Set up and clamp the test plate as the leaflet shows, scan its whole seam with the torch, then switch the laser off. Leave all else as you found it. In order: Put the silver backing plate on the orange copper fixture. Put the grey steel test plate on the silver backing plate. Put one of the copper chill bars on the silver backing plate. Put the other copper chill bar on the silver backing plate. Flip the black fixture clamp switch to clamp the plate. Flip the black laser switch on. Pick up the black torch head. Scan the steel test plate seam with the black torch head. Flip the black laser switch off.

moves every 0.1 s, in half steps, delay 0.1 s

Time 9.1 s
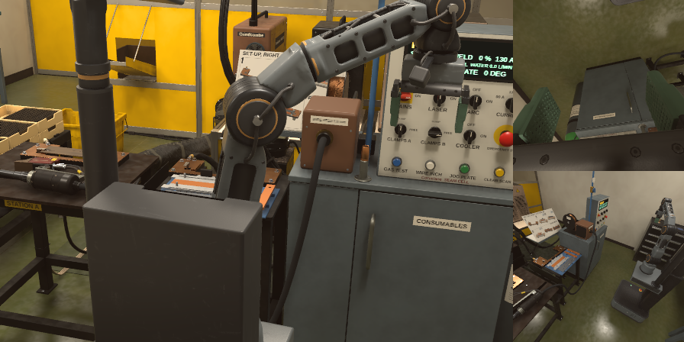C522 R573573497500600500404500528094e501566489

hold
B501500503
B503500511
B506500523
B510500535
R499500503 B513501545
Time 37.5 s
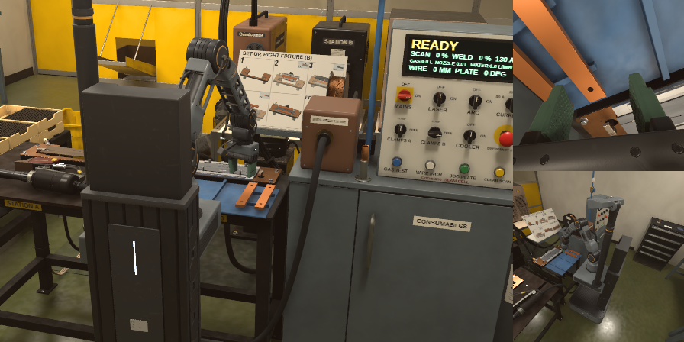C522 R494693731500600500411500546062e468583681

R523500455500460500500
R513500476500478500500
hold
R500500500
hold
R501504502498500501484
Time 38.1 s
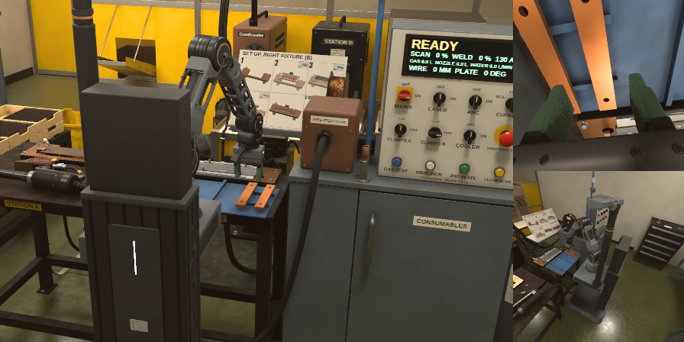C522 R498693723500600501403500523062e470580675

R503518516
R507534532
R506548539
R507552537
R505548524
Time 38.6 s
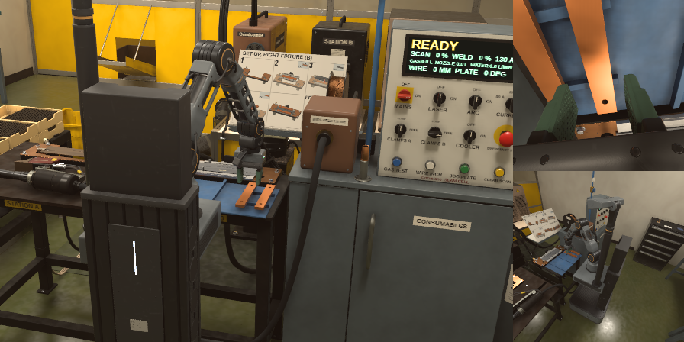C522 R499700729500600500403500523048e473586682

R503538510
R499522503
hold
hold
R501500502502500499466
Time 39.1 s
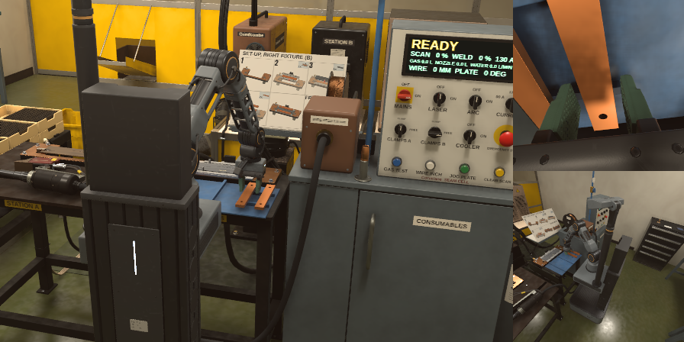C522 R500708732500600500403500523046e475592688

hold
R500500500500500500500
hold
hold
hold
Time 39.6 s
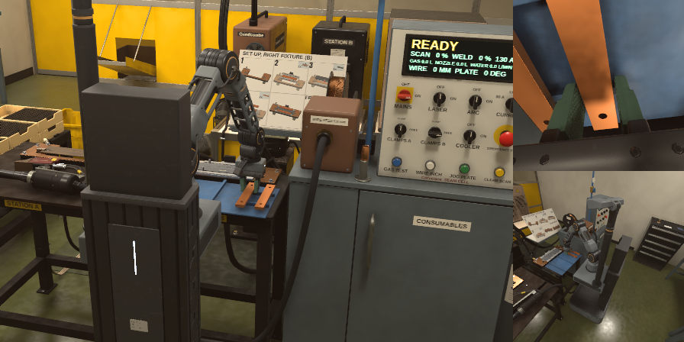C522 R500708732500600500403500523031e475592688

hold
hold
R500478500
R501454502500502500500
R498434510500510500500
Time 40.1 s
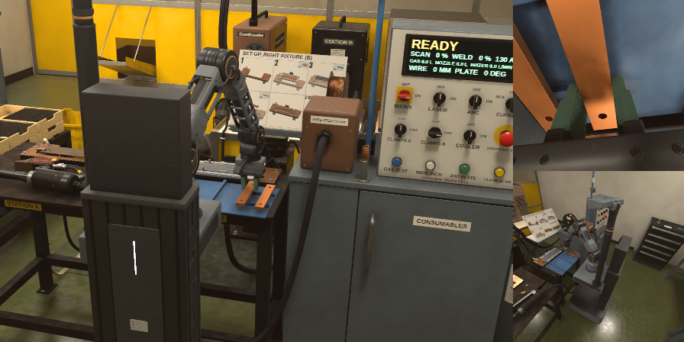C522 R500705733500600501403500523030e475591687

R495430522498520501500
R491452545498538501500
R485482561498556501500
R484500568498564501500
R484500568500564500500
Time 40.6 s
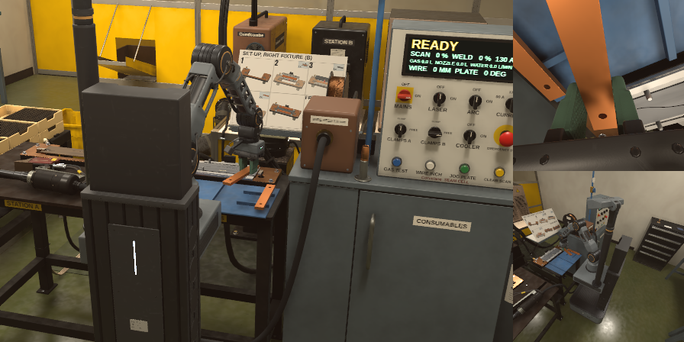C522 R498694743500600500417500555030e471588685

R484498568500562500500
R484498568500562500500
R484498568500564500500
R484498568501564502500
R484498568501562502500
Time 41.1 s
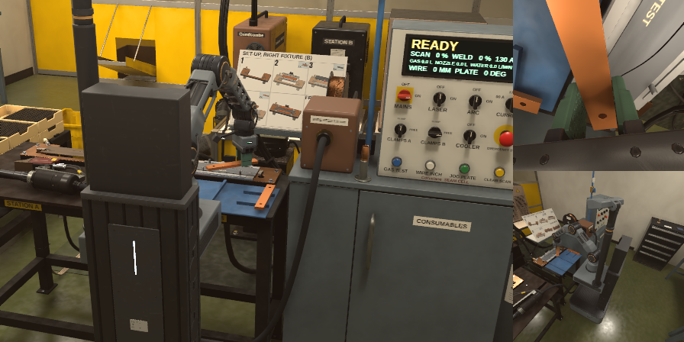C522 R493695762501600500464500593030e469597695

R484498568500562500500
R483498566500562500500
R487500560501556502500
R491514540501538502500
R496526520501518502500
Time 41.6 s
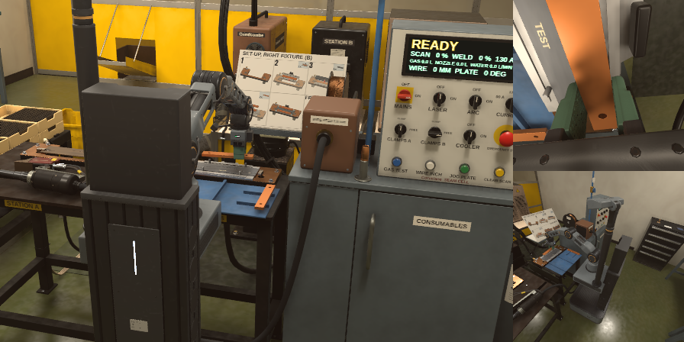C522 R490695780501600500519500598030e468611705

R498520505
hold
hold
hold
R500506500
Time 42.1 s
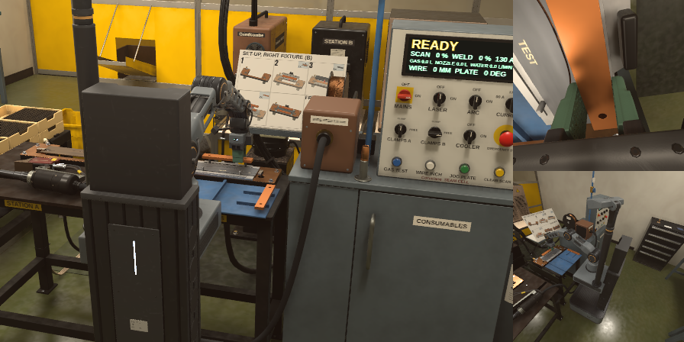C522 R489699781501600500523500597030e468616707

R501516502
R501522502
R500520500
R499512498
hold
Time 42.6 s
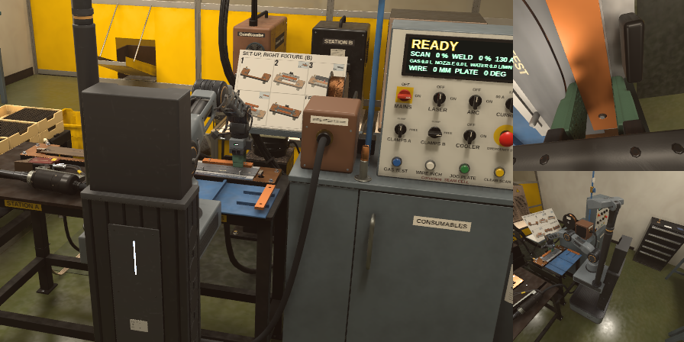C522 R489704781500600500523500597030e468619708

R500496500501500502500
hold
hold
R500500500500500500510
R500500500500500500508
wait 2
R499496498
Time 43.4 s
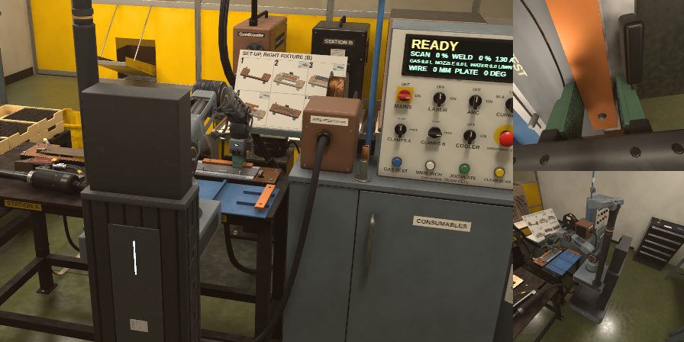C522 R489704781500600500523500597040e468619708

R501478497
R503458492500496500524
R512452470500478500500
R523460442500458500500
R530476421500444500500
